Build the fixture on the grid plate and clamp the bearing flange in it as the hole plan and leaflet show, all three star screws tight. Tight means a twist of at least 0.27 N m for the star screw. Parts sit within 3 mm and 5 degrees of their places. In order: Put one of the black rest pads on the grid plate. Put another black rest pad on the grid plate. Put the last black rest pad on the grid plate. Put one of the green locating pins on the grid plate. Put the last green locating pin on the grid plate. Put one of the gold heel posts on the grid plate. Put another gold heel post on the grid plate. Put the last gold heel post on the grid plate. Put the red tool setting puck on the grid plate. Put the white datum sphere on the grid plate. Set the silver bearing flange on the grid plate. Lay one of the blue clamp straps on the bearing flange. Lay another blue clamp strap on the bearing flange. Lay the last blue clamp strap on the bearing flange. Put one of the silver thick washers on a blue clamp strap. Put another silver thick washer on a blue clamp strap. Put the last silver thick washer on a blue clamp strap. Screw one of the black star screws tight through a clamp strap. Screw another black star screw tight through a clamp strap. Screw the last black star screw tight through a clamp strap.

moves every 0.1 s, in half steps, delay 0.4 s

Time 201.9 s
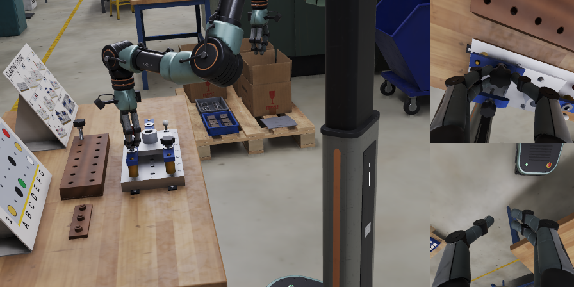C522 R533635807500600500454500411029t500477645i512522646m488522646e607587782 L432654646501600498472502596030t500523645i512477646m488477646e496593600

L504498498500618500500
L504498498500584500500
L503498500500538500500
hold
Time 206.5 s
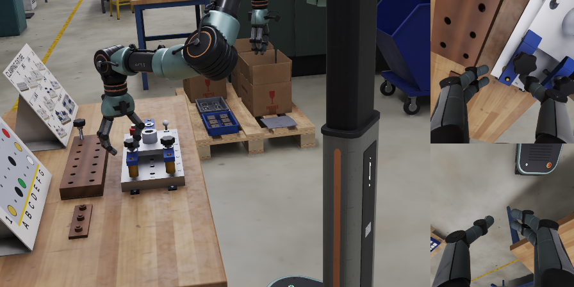C522 R533635806500600500454500411029t500477645i512522646m488522646e607587781 L424655634500600500585500553048t500534646i512469647m488469647e491585591

L546498539t500505501
L558500511t500507501
L557502484t500508502
L542502457t500507501
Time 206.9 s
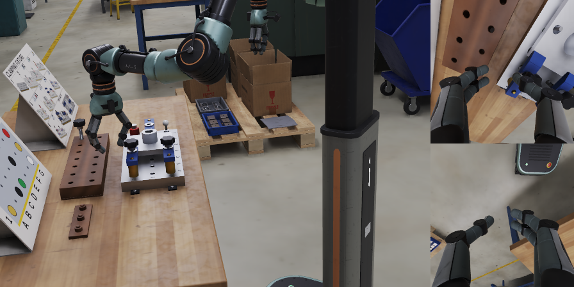C522 R532635807500600500454500411029t500477645i512522646m488522646e607587781 L420655644499600501585500553040t500526644i512469647m488469647e489591601

L520500447t500502500
L491502447
L468502459t500497500
L452502480t500495500
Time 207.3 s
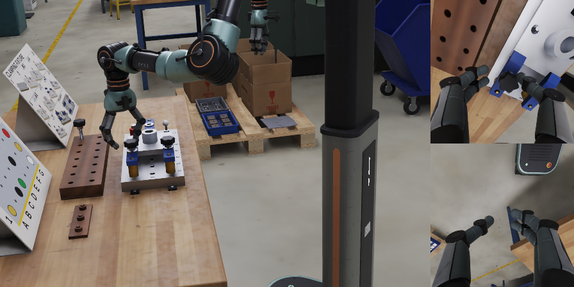C522 R533635807500600499454499411029t500477645i512522646m488522646e608587782 L430654644499600501584501553049t500536646i512469647m488469647e494590596

L445500505t500493500
L454498538t500492499
L478498562t500496499
L514500560
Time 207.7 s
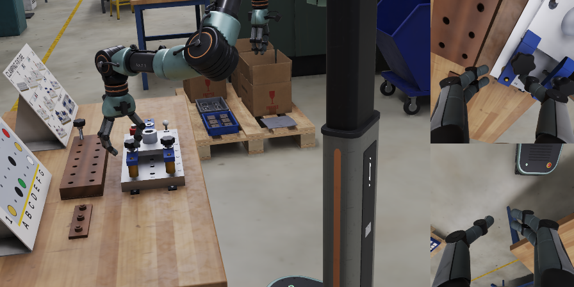C522 R533635806500600500454500411029t500477645i512522646m488522646e607587781 L426655635500600500585500553052t500538646i512469647m488469647e491585591

L539500544t500504501
L553500520t500506502
L555500498t500508502
L544500484t500508501
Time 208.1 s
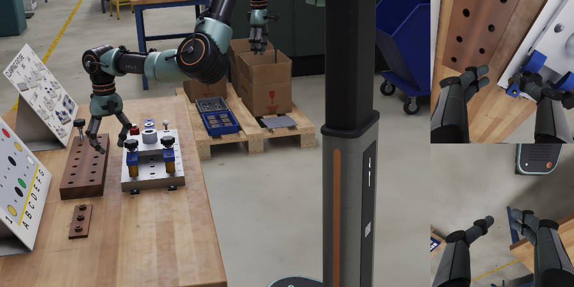C522 R532635807500600500454500411029t500477645i512522646m488522646e607587781 L421655645499600501585501553039t500525644i512469647m488469647e489591601

L529502480t500505500
L514502486t500502500
Lt500499500
Lt500497500
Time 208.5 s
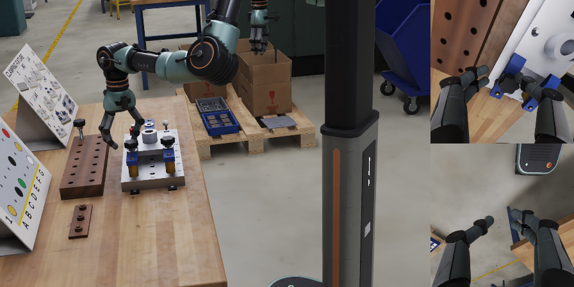C522 R533635807500600499454499411029t500477645i512522646m488522646e608587782 L429655646499600501585501553047t500533646i512469647m488469647e494592599

hold
hold
hold
L510500503i500508500m500508500
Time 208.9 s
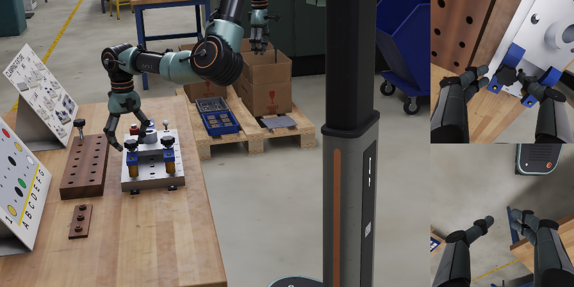C522 R533635807500600500454500411029t500477645i512522646m488522646e607587781 L431655644499600500585501553048t500534646i512469647m488469647e495591597

L515504507i500512500m500512500
L513504506i500512500m500512500
L506500502500504500500t500494499i500501499m500501499
L504498501500510500500t500486497i500505498m500505498
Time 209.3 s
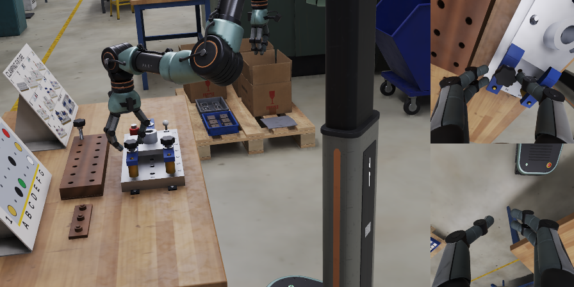C522 R533635807500600500454500411029t500477645i512522646m488522646e607587782 L432655645499600500585501553043t500533646i512472647m488472647e496591597

L504500501500522500500t500478493i500512495m500512495
L503498500500558500500t500477491i500517494m500517494
L503498500500594500500t500482493i500517494
L503498500500616500500t500480493i500520494m500518494
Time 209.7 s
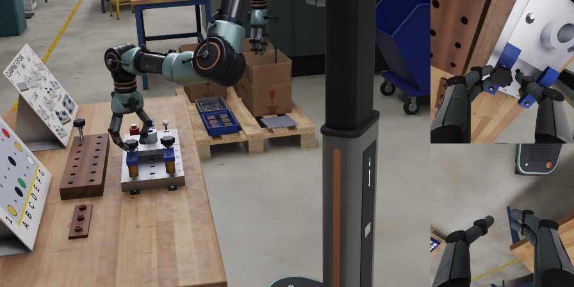C522 R533635807500600500454500411029t500477645i512522646m488522646e607587782 L433656645499600500587501549030t500524644i512477646m488477646e497592598

L503496500500618500500
L503498500501580498500
L504498501501536498500i500520493
hold
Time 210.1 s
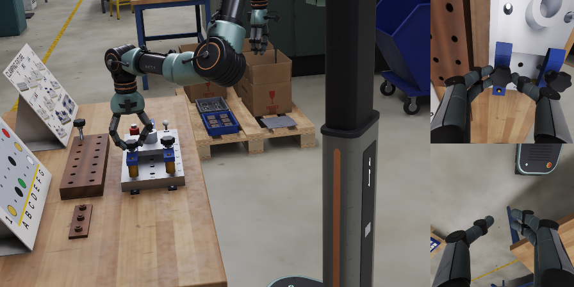C522 R533635806500600500454500411029t500477645i512522646m488522646e607587782 L433656645499600500599501485027t500522644i512477646m488479646e497592598

hold
L504498501500546500500
L504498501500584500500
L506498502500568500500
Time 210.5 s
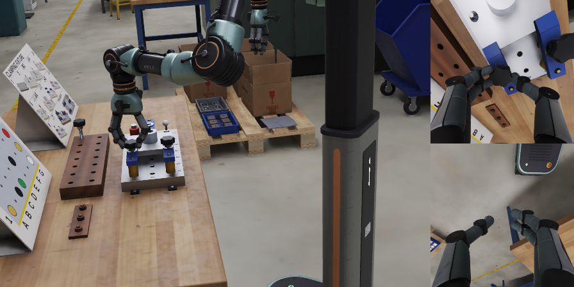C522 R533635806500600500454500411029t500477645i512522646m488522646e607587782 L432656645500600501592501461026t500522644i512477646m488479646e497591597

hold
Lt500480492i500521493m500514495
hold
Lt500485494i500516495m500511496
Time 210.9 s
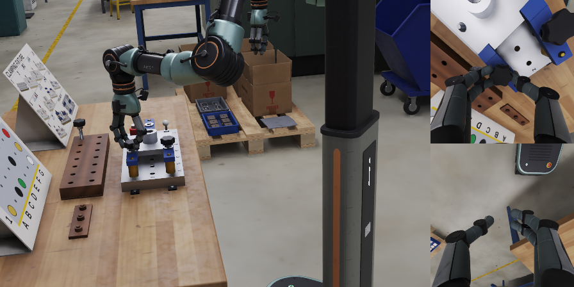C522 R532635806500600500454500411029t500477645i512522646m488522646e607587782 L432656645499600501571501429026t500522644i512476646m488481646e496591597

Lt500495499i500506499m500504499
Lt500501500i500499500m500499500
Lt500502500i500498500m500498500
Lt500503500i500497500m500497500
L509496505t500504500i500497500m500496500
L509492505t500509500i500492499m500488500
L506472502t500508501i500494500m500487500
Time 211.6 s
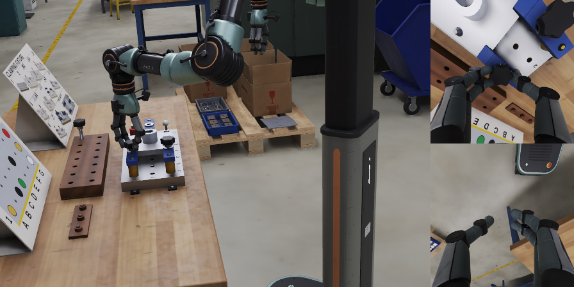C522 R532635806500600500454500411029t500477645i512522646m488522646e608587782 L432656644499600501570501429031t500524644i512473647m488479646e496591597

L496454499500496500500i500496500m500489500
L461452494500472500500m500496500
L427466492500444500500m500501500
L409494492500430500500t500501500
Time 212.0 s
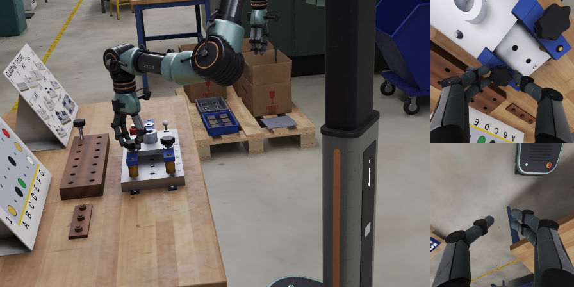C522 R533635807500600500454500411029t500477645i512522646m488522646e608587782 L433654645500600501570501428045t500531645i512468646m488469646e496590596

L413516494501432498500
L430522495500444500500
L455516495499462502500
L483508496499480502500
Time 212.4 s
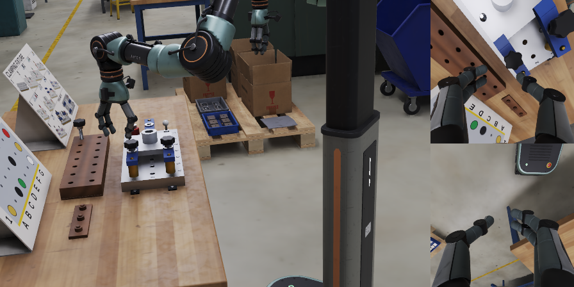C522 R533635807500600500454500411029t500477645i512522646m488522646e607587782 L420648644500600501589501455050t500533645i512467647m488466646e486589599

L495502496
hold
hold
hold
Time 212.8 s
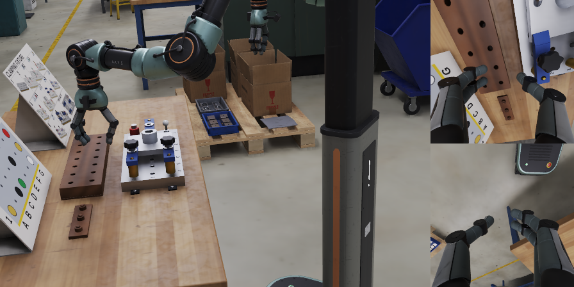C522 R533635807500600500454500411029t500477645i512522646m488522646e608587782 L409652643500600501599500483050t500534645i512467647m488466646e480590607

hold
hold
hold
hold
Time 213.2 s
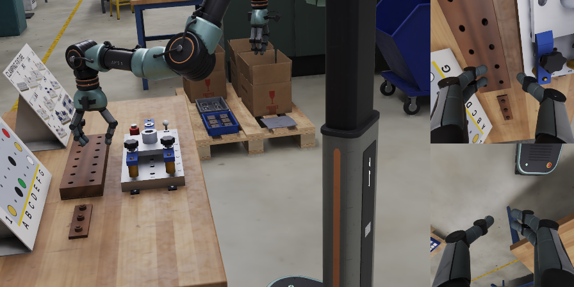C522 R533635807500600500454500411029t500477645i512522646m488522646e608587782 L409652643500600500599500484050t500534645i512467647m488466646e480590607

B500500496
B500500484
L500498500 B500500467
L502498501 B499499451
B499499439
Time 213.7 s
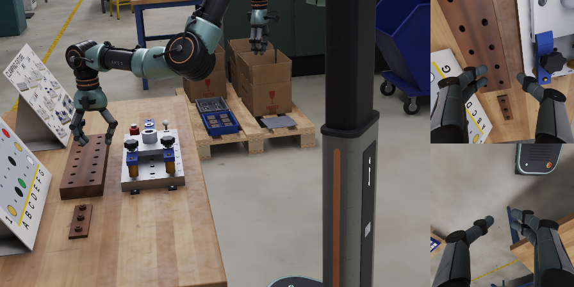C522 R533635807500600500453500412029t500477645i512522646m488522646e608587781 L409652644500600500599500483050t500534645i512467647m488466646e480590607

B499499432
B499500431
B499499435
B500499444
